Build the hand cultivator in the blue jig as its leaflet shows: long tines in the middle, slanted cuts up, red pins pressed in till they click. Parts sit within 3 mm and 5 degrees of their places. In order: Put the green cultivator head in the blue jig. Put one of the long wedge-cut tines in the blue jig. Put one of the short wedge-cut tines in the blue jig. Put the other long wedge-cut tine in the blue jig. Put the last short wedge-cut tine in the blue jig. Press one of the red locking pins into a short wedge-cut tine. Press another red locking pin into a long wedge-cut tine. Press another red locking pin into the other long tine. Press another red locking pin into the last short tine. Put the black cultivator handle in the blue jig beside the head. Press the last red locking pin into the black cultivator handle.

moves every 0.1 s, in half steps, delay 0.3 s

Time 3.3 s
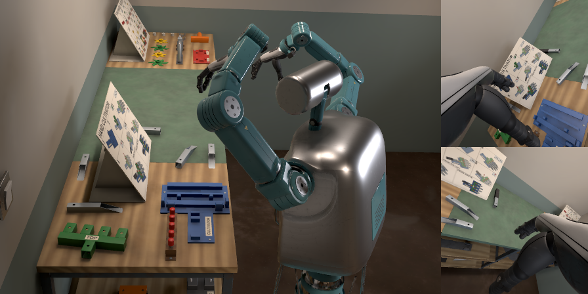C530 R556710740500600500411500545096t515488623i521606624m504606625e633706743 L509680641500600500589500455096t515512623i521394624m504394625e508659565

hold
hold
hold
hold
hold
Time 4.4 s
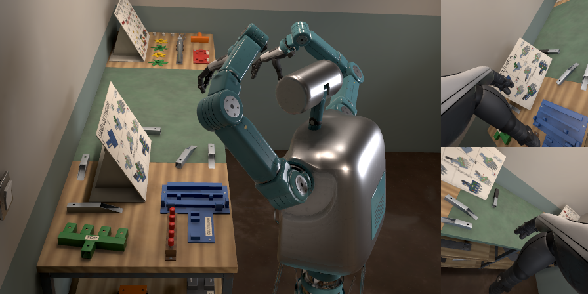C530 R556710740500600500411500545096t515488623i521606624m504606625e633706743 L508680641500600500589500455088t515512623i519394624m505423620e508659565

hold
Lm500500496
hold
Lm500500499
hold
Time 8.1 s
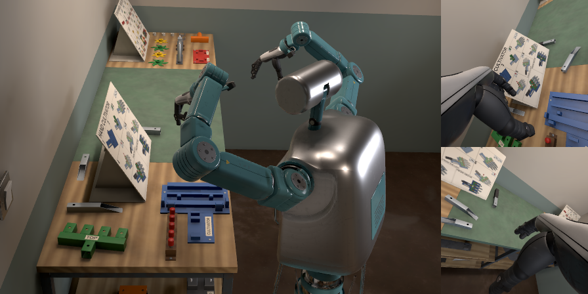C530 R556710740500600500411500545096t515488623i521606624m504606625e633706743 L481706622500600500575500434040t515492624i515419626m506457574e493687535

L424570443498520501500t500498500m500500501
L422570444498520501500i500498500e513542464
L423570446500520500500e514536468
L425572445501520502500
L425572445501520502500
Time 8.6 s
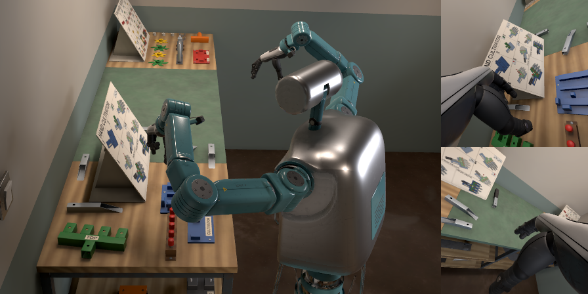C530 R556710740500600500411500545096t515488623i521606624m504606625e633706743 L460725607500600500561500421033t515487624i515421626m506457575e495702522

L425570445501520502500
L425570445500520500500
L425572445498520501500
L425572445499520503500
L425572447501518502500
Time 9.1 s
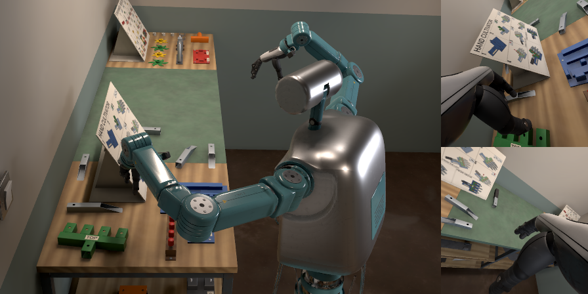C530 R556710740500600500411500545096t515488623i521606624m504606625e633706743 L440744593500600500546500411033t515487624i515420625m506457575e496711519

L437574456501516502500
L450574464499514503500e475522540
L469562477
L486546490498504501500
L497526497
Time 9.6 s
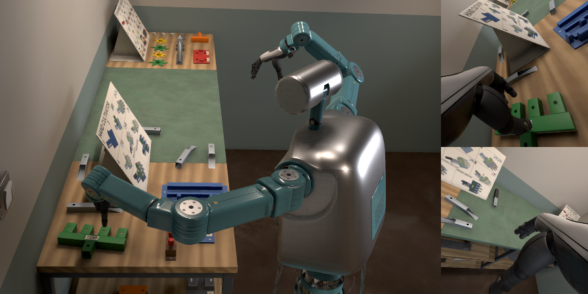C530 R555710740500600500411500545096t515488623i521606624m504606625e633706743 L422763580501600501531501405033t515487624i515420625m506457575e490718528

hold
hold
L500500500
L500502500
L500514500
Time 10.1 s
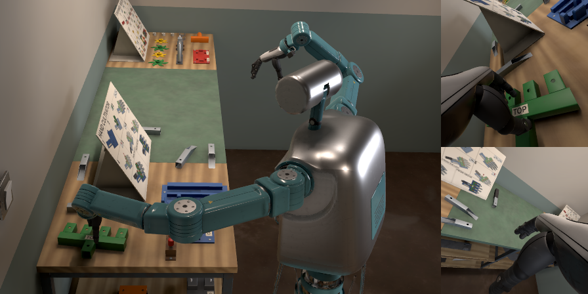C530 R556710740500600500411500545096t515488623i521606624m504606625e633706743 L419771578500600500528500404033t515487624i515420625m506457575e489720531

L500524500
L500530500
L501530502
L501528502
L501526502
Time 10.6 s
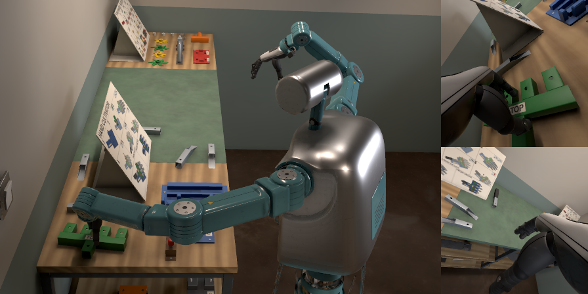C530 R556710740500600500411500545096t515488623i521606624m504606625e633706743 L419776578500600500528500404033t515487624i515420625m506457575e489722531

L500516500
L500506500
hold
hold
Lt500495500i500505500
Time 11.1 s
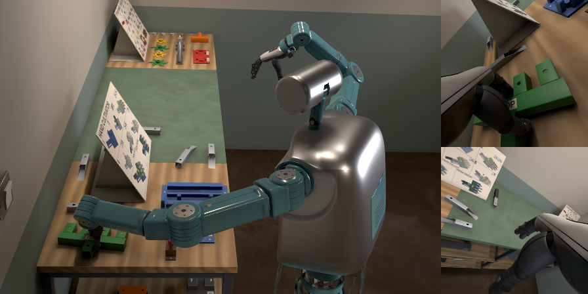C530 R556710740500600500411500545096t515488623i521606624m504606625e633706743 L419781578500600500528500404033t515487624i515420625m506457575e489724531

hold
Lt500495500i500505500
Lt500496500i500505500
Lt500496500i500505500
Lt500496500i500505500
Lt500496500i500505500
Lt500496500i500505500
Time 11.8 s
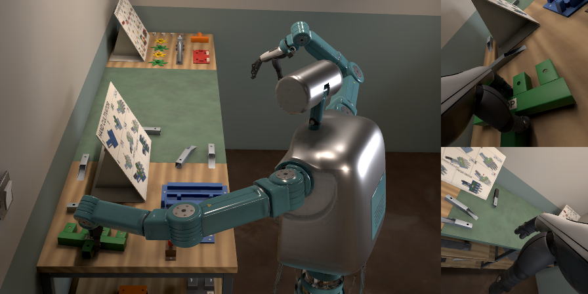C530 R556710740500600500411500545096t515488623i521606624m504606625e633706743 L419781578500600500528500404024t515481624i515427626m506457575e489724531

Lt500495500i500503500
Lt500495500i499500500
Lt500492498i501509498m500500499
Lt501478493i503524492m500500497
Lt503467487i506535485
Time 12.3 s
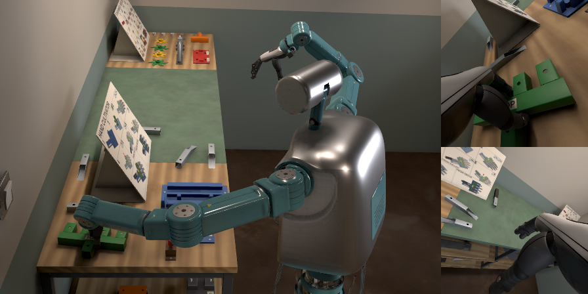C530 R556710740500600500411500545096t515488623i521606624m504606625e633706743 L419781578500600500528500404016t516475625i515431626m506457574e489724531

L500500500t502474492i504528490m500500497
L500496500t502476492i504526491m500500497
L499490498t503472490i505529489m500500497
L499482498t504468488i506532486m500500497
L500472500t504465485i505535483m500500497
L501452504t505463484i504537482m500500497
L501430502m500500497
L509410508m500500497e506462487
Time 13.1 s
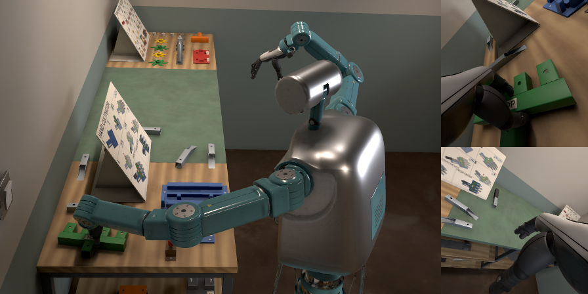C530 R555710740500600500411500545096t515488623i521606624m504606625e633706743 L419779578500600500528500404014t514474624i517433625m506457568e489723531

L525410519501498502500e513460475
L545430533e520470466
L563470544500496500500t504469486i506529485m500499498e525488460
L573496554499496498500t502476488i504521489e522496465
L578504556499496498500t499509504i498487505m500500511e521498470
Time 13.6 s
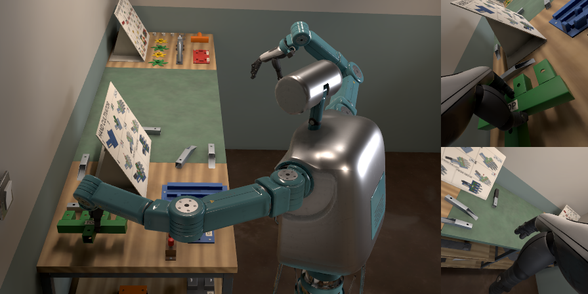C530 R556710740500600500411500545096t515488623i521606624m504606625e633706743 L422760581499600500529500404000t517459620i518451620m506457564e491715526

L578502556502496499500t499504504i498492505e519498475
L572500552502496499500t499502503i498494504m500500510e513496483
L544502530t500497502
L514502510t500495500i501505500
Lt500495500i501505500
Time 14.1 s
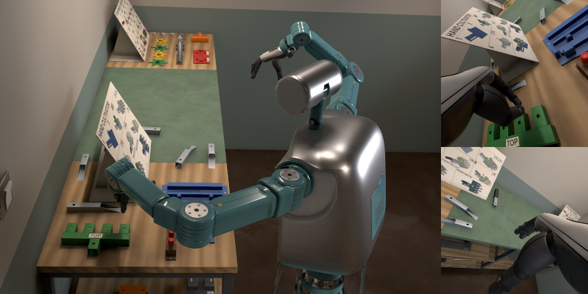C530 R556710740500600500411500545096t515488623i521606624m504606625e633706743 L442758594499600500532500405000t515464624i516443625m506457573e496714518

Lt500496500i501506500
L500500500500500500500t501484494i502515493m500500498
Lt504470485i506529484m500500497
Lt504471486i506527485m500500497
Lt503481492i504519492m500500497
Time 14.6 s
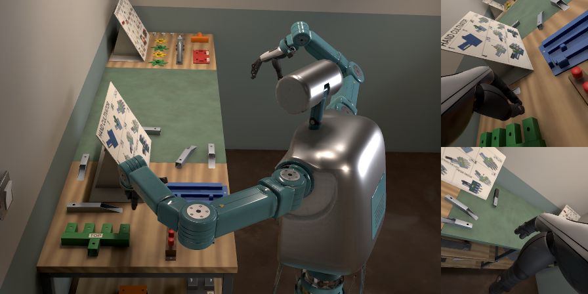C530 R556710740500600500411500545096t515488623i521606624m504606625e633706743 L445759597500600500533500406000t515459625i517447626m506456574e496714518

Lt502490496i502511496m500500497
Lt501496498i501505499m500500497
L486504490t501502499i501499500m500500499
L470512479500498500500t500517501i499484502m500500503
L446522463500494500500t500529500i499473500m500500505
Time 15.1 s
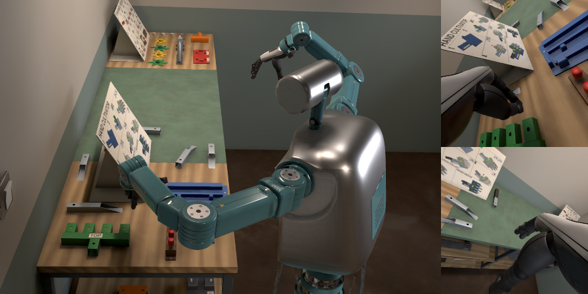C530 R556710740500600500411500545096t515488623i521606624m504606625e633706743 L445759597500600500533500406000t514457624i516447626m506456569e496714518

L426530451500492500500t500528500i498473500m500500505
L418534445500492500500m500500502
L421536446500494500500t501507499i500494499m500500501
L440536459500496500500
L462532475501496502500
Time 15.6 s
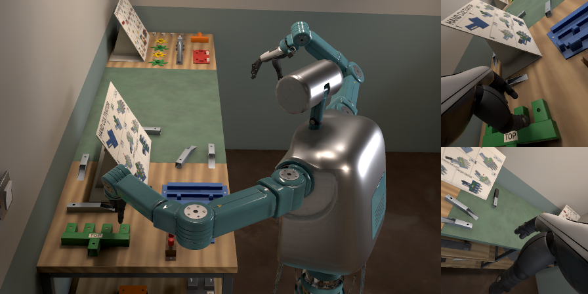C530 R556710740500600500411500545096t515488623i521606624m504606625e633706743 L430765587500600500537500407033t514486624i515419626m506456574e494717521

L481520487t500500501i500501500
Lt500499501
L498502501498500501500
hold
L500500500t500499500
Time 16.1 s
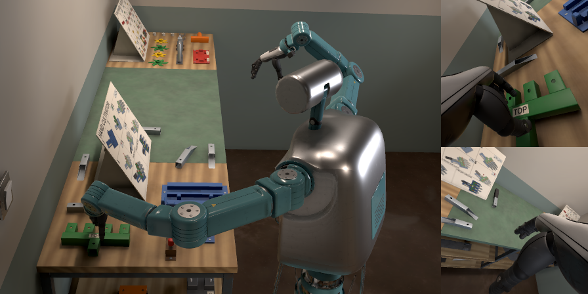C530 R556710740500600500411500545096t515488623i521606624m504606625e633706743 L421771581500600501540501408035t515488624i516419626m506456574e491720526

hold
L502510499
L500522500
L500530500
L500532500
L501530502e499504503
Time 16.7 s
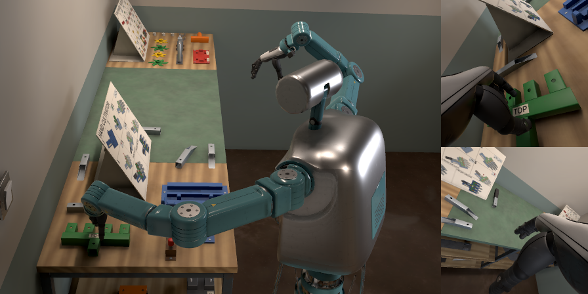C530 R556710740500600500411500545096t515488623i521606624m504606625e633706743 L421773581500600500540500408033t515486624i515420626m506456574e491721526

L503528501
L500516500
L500508500
hold
hold
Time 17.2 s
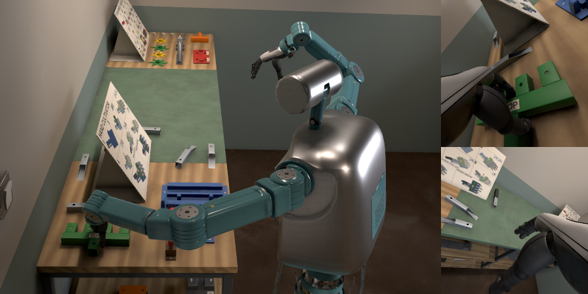C530 R556710740500600500411500545096t515488623i521606624m504606625e633706743 L421780581500600500540500408033t515486624i515420626m506456574e491723527

Lt500499500i500501499
Lt500495500i500505499
hold
Li500505500
Lt500496500i500504500
Lt500496500i500504500
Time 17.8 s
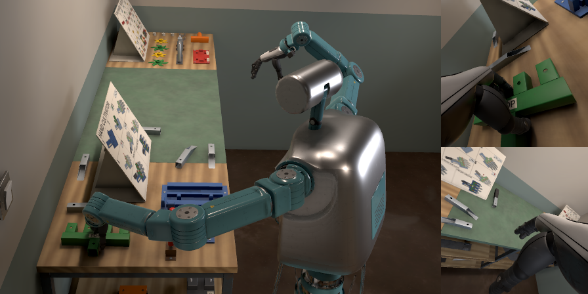C530 R556710740500600500411500545096t515488623i521606624m504606625e633706743 L421781581500600500540500408028t515483624i515423625m506456574e491723527

Li500504500
Lt500496500i500504500
Lt499496500
Lt499496500i499504500
Lt499495500i499499500
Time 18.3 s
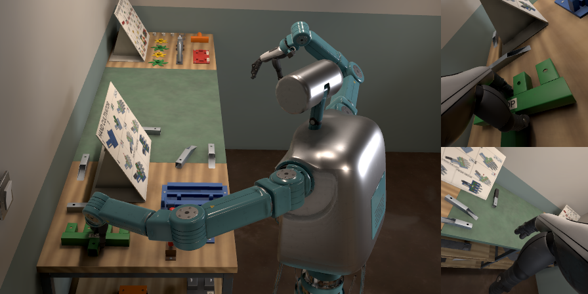C530 R556710740500600500411500545096t515488623i521606624m504606625e633706743 L421781581500600500540500408021t516479624i516429625m506456574e491723527

hold
Lt500495499i501505499
L500500500t501481494i503521494m500500498
Lt502467487i505533487m500500497
Lt503463484i506536484m500500497
Lt502471489i503528489m500500497
L501494502t502476492i501524492m500500497
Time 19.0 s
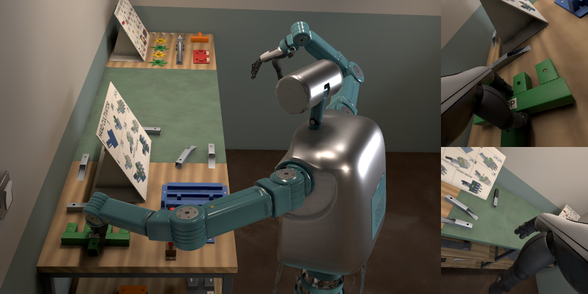C530 R556710740500600500411500545096t515488623i521606624m504606625e633706743 L421781581500600500540500408015t516474624i517432625m507456572e491723527

L498488501t504472490i504527490m500500497
L498478501t505468488i505531488m500500497
L500468500t504465485i504534485m500500497
L501448502t504463484i502536483m500500497
L501424502t506463484m500500497
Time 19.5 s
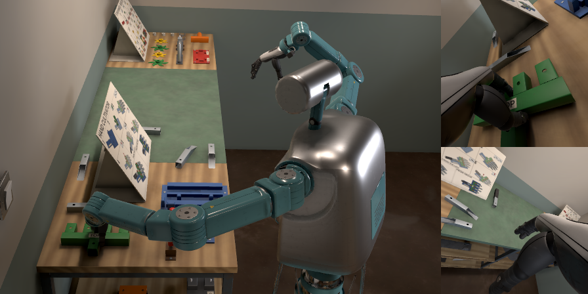C530 R555710740500600500411500545096t515488623i521606624m504606625e633706743 L421780581500600500540500408014t516474624i520433625m507456568e491722526

L511410509m500500497
L527412518
L547438533
L564466546i507535484m500499499e520482472
L575488553500498500500e517488475
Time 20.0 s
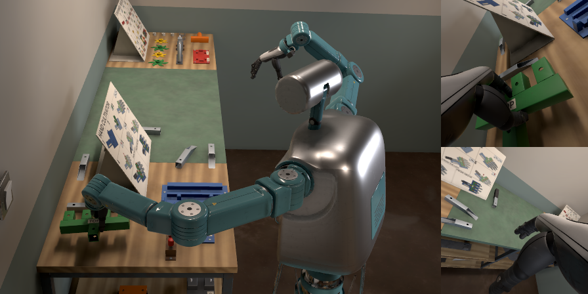C530 R555710740500600500411500545096t515488623i521606624m504606625e633706743 L424762583500600500540500408014t516474624i515433625m507456563e492716524

L577492554e514492480
L578494556e513496483
L577494554e509496489
L577496554e504496494
L577494554e500496500
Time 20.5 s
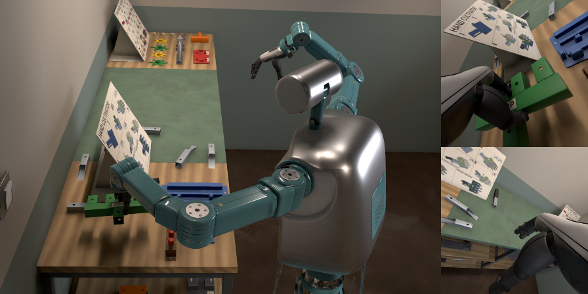C530 R555710740500600500411500545096t515488623i521606624m504606625e633705743 L442758596500600500541500409014t516474624i515433625m507455562e496714518

L578494556e494494508
L578494556e489494516
L577494554e487496517
L577496554502498499500e483494525
L575496555e479492532
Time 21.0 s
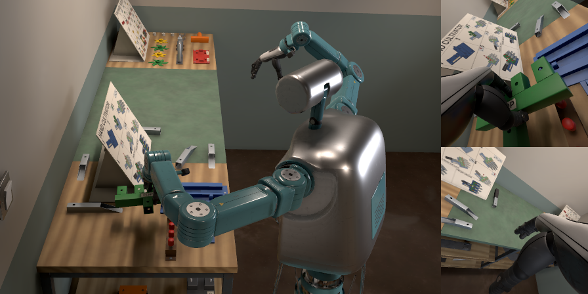C530 R555710740500600500411500545096t515488623i521606624m504606625e634705743 L463758610500600500541500409014t516474624i515433625m507455562e495713520

L577494554e476492542
L577494554e474488549
L575498553e473490558
L564510546e475498553
L553524537e480506547
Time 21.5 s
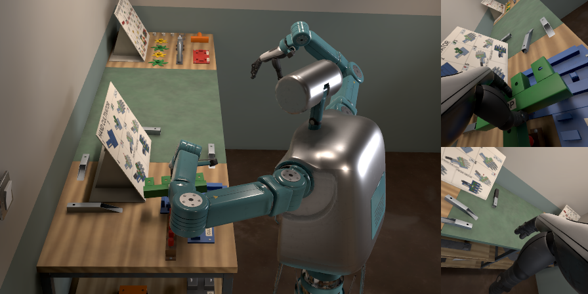C530 R555710740500600500411500545096t515488623i521606624m504606625e633705743 L484758624500600500542500409014t517473624i515433625m507455562e490711529

L533530523e487514536
L516530509e493516517
L505518503e498508507
hold
Lt503463484
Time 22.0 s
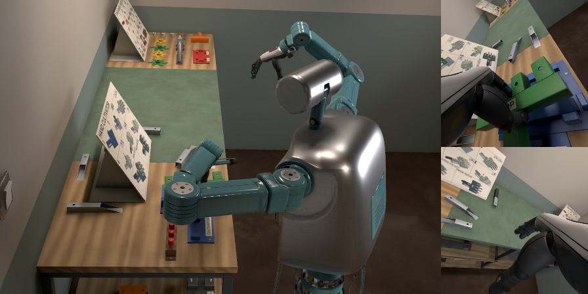C530 R555710740500600500411500545096t515488623i521606624m504606625e633706743 L495765632500600500542500409014t517473624i515433625m507455562e485713539

hold
hold
L500502500499504504500
L502508499496508508500
L502514499497510509500
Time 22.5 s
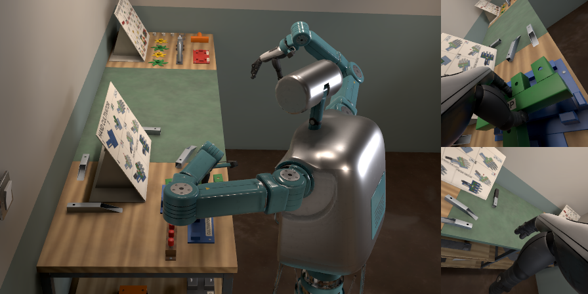C530 R555710740500600500411500545096t515488623i521606624m504606625e633706743 L495766632501600500542500409014t516473624i515433625m507455562e485713539

L502516499497510509500
L502516499498508507500
L503514501
L501512502
L500512500
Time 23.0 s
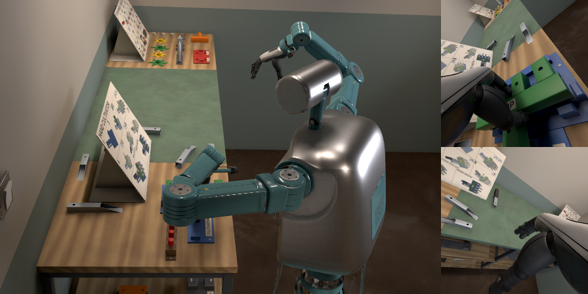C530 R555710740500600500411500545096t515488623i521606624m504606625e633706743 L495771632494600498534500406014t516473624i515433625m507455562e485715540

L500512500
L499512498
L499508498
hold
hold
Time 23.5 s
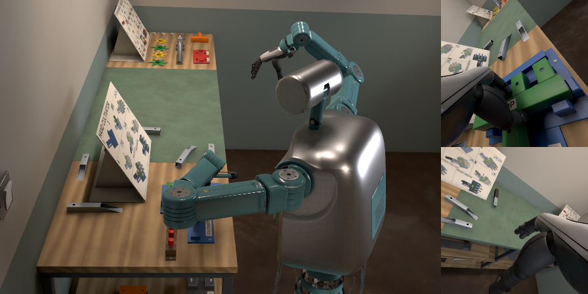C530 R556710740500600500411500545096t515488623i521606624m504606625e633706743 L496775633493600499534501406014t516474624i515433625m507455562e485718541

hold
L500502500t501476492i504522492
Lt500496499i501504499
Lt500501500i500499500
Lt500501500i500499500
Lt500502500i500498500
L500500500t500502500i500498500
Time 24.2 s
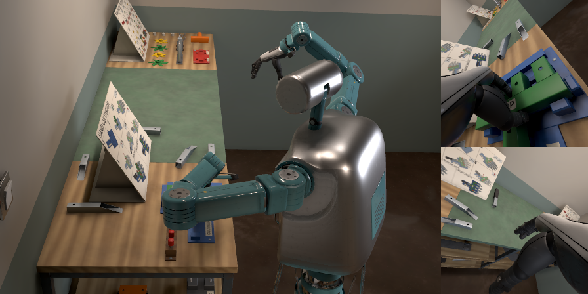C530 R556710740500600500411500545096t515488623i521606624m504606625e633706743 L495776632493600498534501406016t517475624i515432625m507455562e485719541

Lt499508500i500493500m500501503
Lt498513499i500486500m500501506
Lt498513499i501485500m500500507
Lt499506500i501494500m500500506
Lt499500500i500502500m500500506
Lt500497500
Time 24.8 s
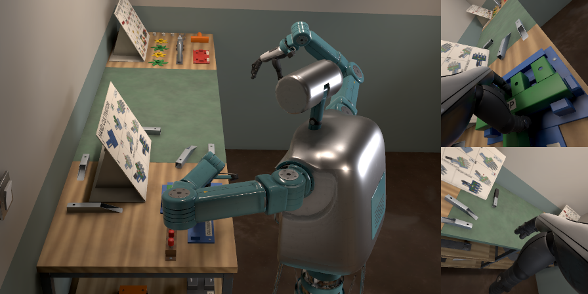C530 R556710740500600500411500545096t515488623i521606624m504606625e633706743 L495776632493600498534500406035t516487624i515418625m507456568e485719541

Lt500497500
Li500501500
Lm500500501
hold
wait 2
L500494500
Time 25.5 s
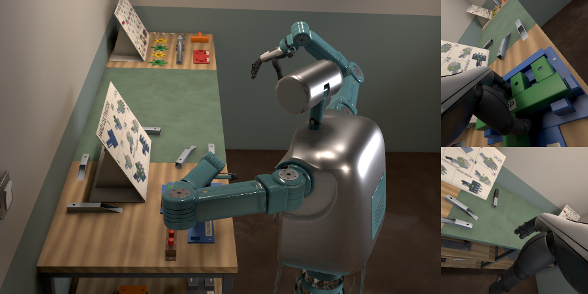C530 R556710740500600500411500545096t515488623i521606624m504606625e633706743 L495776632493600498534500406033t515486624i515420625m507456574e485719541

L500476500
L500452500
L500432500e503456495
L500428500
L500440500
L500462500
L500482500
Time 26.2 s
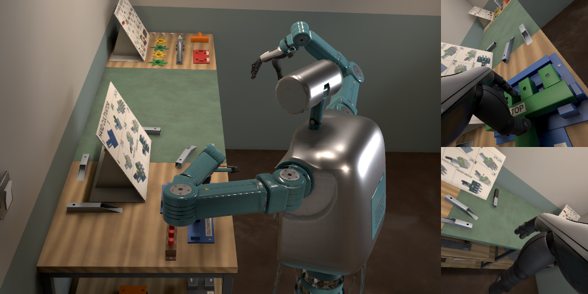C530 R556710740500600500411500545096t515488623i521606624m504606625e633705743 L495765632493600498534501406033t515486624i515420625m507456574e485711540

L500494500
hold
hold
hold
Lt500505501i501494501m499500508
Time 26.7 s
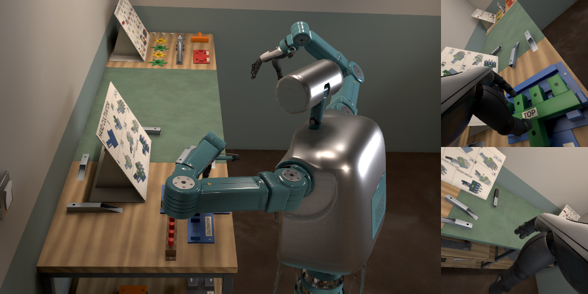C530 R556710740500600500411500545096t515488623i521606624m504606625e633705743 L495758632493600498534500406033t515486624i515420625m507456574e485708540

Lt500513501i504485501m498492528
Lt500521500i507479500m499465546
Lt500521498i506481498m500443541
Li505489498m501452524
Lm502470504
Lm501486499
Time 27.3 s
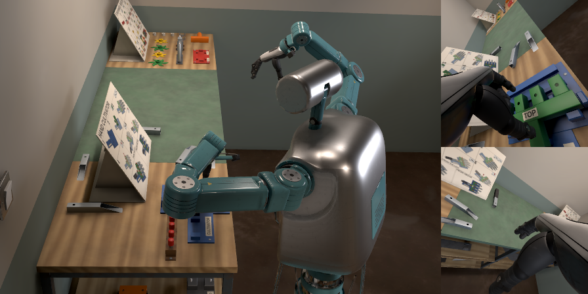C530 R556710740500600500411500545096t515488623i521606624m504606625e633705743 L495758632493600498534500406077t515506625i521399626m504428620e485708540

Lm501492499
hold
hold
hold
hold
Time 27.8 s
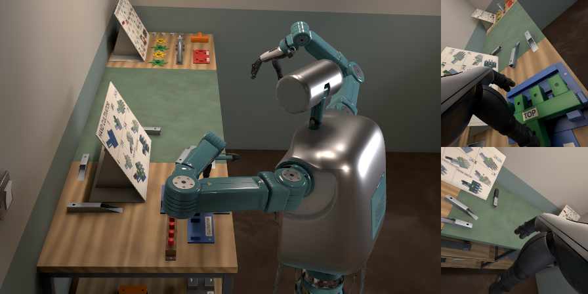C530 R556710740500600500411500545096t515488623i521606624m504606625e633705743 L495758632493600498534500406096t515512623i523395624m507394625e485708540

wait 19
L480502490498502501500t500489501i501505501m500506500
L456504477499504503500t500484501i501511501m500512500
L430506462498506507500t500484501i500512500m500512500
L412506452499508509500t500487500i500511500m500512500
L399508445499510509500t500486500i500511500m500512500
L392508443497510509500t500493500i500513500m500512500
L392508443497510509500t500494500i500511500m500511500e519504468
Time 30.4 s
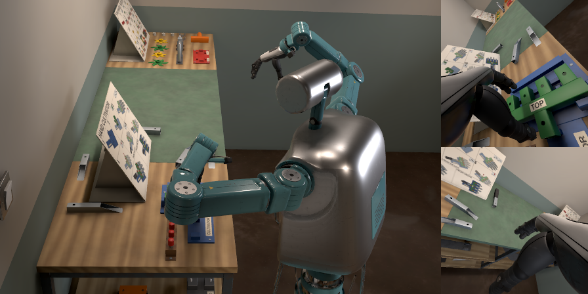C530 R556710740500600500411500545096t515488623i521606624m504606625e633705743 L484758627490599497531500405075t515496624i524407625m507406625e489710531

L392508443498510511500t500495500i500501500m500501500e515502476
L392508442498510511500t501481498i499504500m500506499
L392508442498510511500t500499500i500502500m500502500
L394508443498510511500t500493499i500508499m500508499
L392508443498510511500t499508501i501501500m500500501
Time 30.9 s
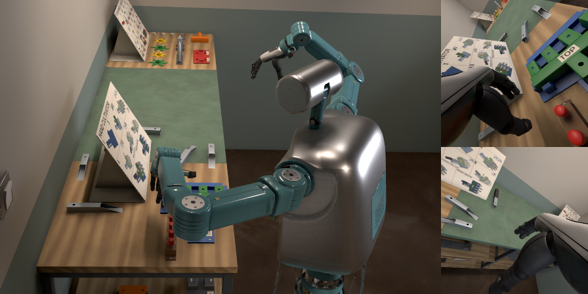C530 R556710740500600500411500545096t515488623i521606624m504606625e633706743 L456760612481598497522501402050t515484624i524419626m507419625e494713522

L391508446498510511500i500499500
L389508453498510511500
L389508478498510511500m500499500e466506562
L393508513498510511500
L417504562497506509500
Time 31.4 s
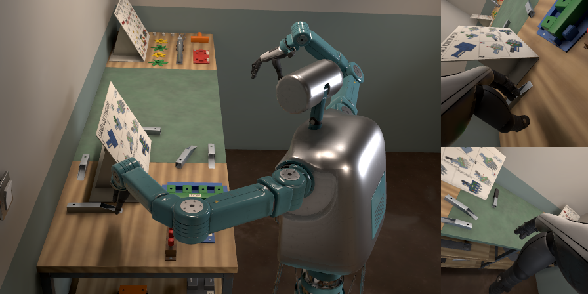C530 R556710740500600500411500545096t515488623i521606624m504606625e633705743 L426763598473596497513501401045t515482624i524423625m507422626e491716527

L448506598497504505500
L475514608
L489526599
L495538565
L498540532499500503500
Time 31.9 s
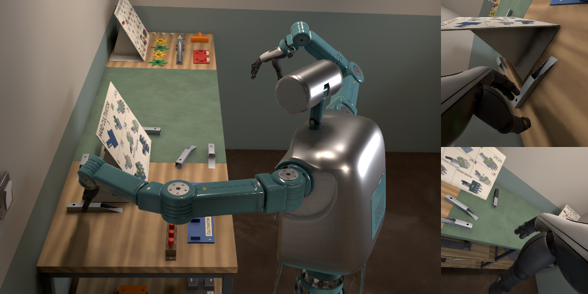C530 R556710740500600500411500545096t515488623i521606624m504606625e633706743 L405765610467594499506501400046t515484625i524422625m507422625e482718555

L499526509
hold
hold
hold
L501516502t501494500i500505500m500505500
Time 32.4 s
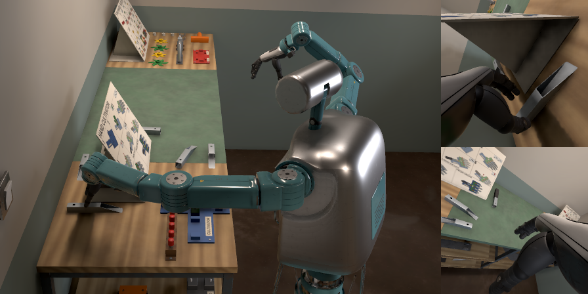C530 R555710740500600500411500545096t515488623i521606624m504606625e633706743 L405772621466594498506500400046t515484625i524422625m507422625e481722564

L501534502
L501542502500498500500i500505500m500505500
L500536500t500495500i500505500m500505500
L500522500t500496500i500505500m500505500
Lt500496500i500505500m500505500
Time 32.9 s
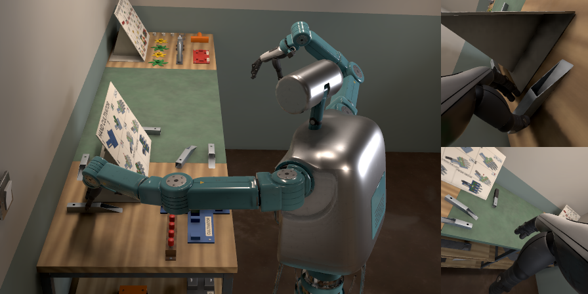C530 R556710740500600500411500545096t515488623i521606624m504606625e633706743 L405778622466594498507500400037t515479625i524427625m507427625e481725565

Lt500495500i500505500m500505500
Lt500495500i500505500m500505500
Lt500495500i500505500m500505500
Lt499500500i500505500m500505500
Lt500495499i500502500m500502499
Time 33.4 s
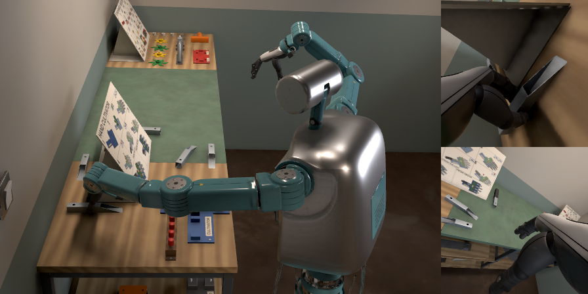C530 R556710740500600500411500545096t515488623i521606624m504606625e633706743 L405781622466594498507500400024t515473625i524434625m507434625e482726565

Lt501488497i499504499m500504498
Lt502481494i499506497m499506496
L500496500t501481494i499507497m499507497
L500486500i499509497m499509496e499486496
L500470500m500510497e497478492
L499454498e499474490
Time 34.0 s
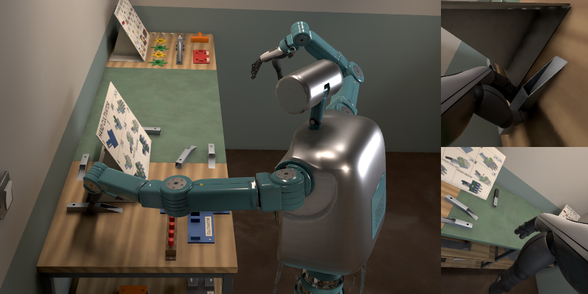C530 R556710740500600500411500545096t515488623i521606624m504606625e633706743 L405781622466594498507500400020t516470624i524435625m506435625e482726565

L501426489e497462480
L502406474e501452466
L507424434e505462433
L513460401500498500500
L533486396500488500500
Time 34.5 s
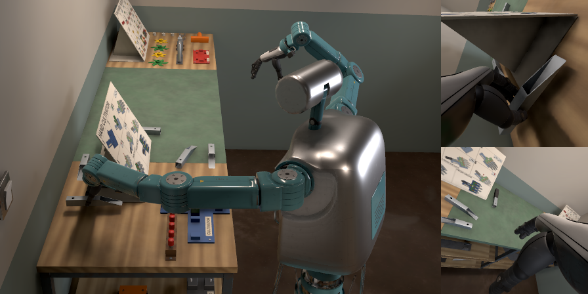C530 R555710740500600500411500545096t515488623i521606624m504606625e633706743 L405768620466594498507500400020t516470624i524436625m507436626e481718560

L554496416501478497500
L578500469501468497500
L591500526501460497500
L596500567503458497500e511472482
L596498584503456497500
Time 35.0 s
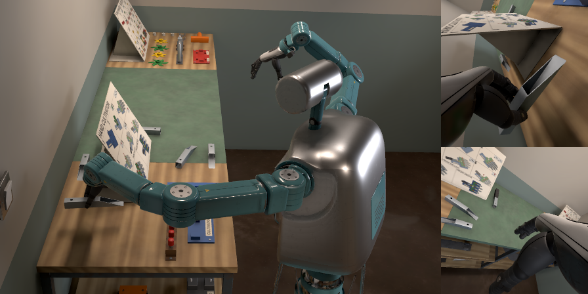C530 R555710740500600500411500545096t515488623i521606624m504606625e633706743 L413760598467594494519500402020t516470624i524436625m507436626e488714532

L593498589503456497500
L591498590503456497500
L591498590503456497500
L592500591503456497500e471484603
L591500590503456497500e476484618
